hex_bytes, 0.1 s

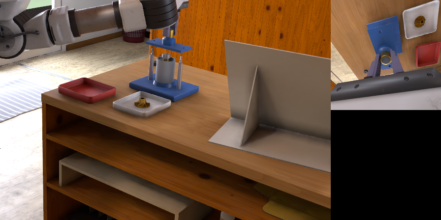R 43 415 1663, -1 100 0, -60 -1 -80, 25. Base. Camera 608, 3 38 93, 100 -7 0

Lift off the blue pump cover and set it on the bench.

86774B7E4800800800E0E800800800
